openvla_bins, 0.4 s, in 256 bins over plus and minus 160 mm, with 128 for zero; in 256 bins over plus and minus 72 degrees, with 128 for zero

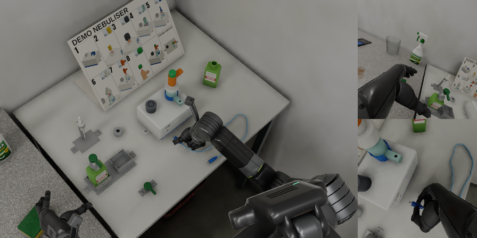R -8 82 1453, -73 45 51, 50 -15 85, 1, tips 18 35 106, 19 56 107, 6 45 62, -10 43 56, -22 42 51. L -302 222 1127, 16 -38 91, 97 22 -8, 96, tips 15 12 123, 21 -106 124, 4 -106 125, -13 -107 122, -28 -104 102. Base. Camera 1322, 5 -52 -85

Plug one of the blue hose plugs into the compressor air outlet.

116 120 138 126 129 132 0 128 128 128 128 128 128 128 128 128 128 128 128 128 128 128 128 128 128 128 128 128 255 128 128 128 128 128 128 128 128 128 128 128 128 128 128 128 128 128 128
